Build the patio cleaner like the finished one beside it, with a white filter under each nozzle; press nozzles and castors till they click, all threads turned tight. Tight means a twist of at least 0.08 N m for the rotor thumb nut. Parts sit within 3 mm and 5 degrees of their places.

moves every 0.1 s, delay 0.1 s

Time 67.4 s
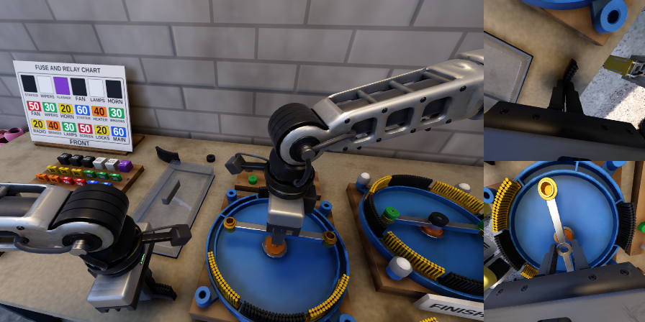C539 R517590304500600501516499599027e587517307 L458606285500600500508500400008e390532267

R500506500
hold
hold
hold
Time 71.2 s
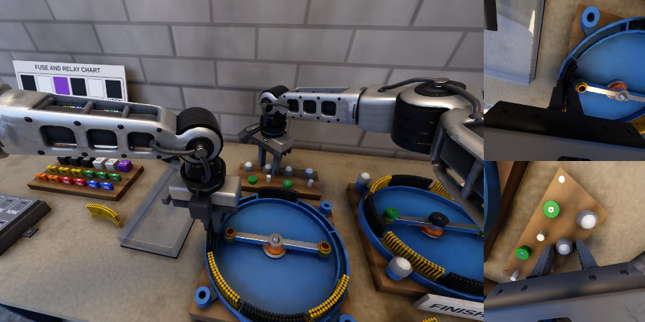C539 R520605368500600500434500576043e566534315 L486594309501600500599499485008e419522287

hold
R500500500500501501460
R500500500500501501460
R500500500500500500471
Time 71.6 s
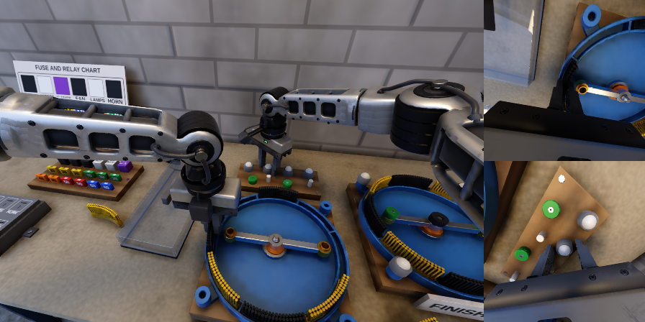C539 R520606368500600500435500576029e567535315 L486594310501600500599499485008e419522287

hold
hold
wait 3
L500504500
L500507499
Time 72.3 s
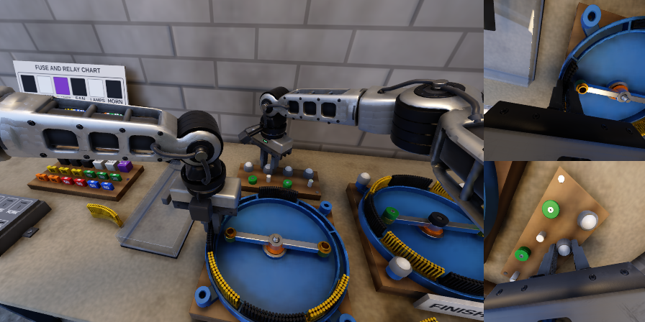C539 R520606368500600500435500576028e566535315 L486594310501600500599499485008e419522287

L500506499
L500503500500500500510
L500501500499500500509
hold
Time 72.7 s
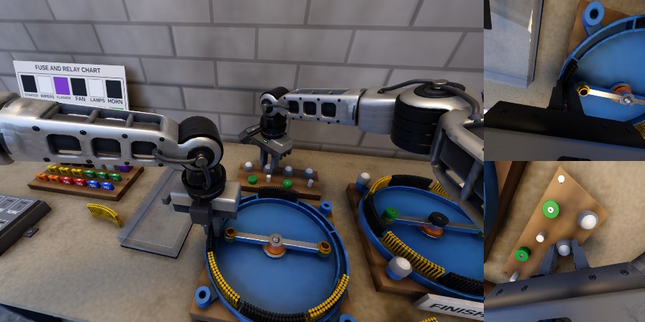C539 R520606368500600500435500576028e566535315 L486596309501600500599499485018e419523287

hold
L500499500
L500492500
L499483501501501500500
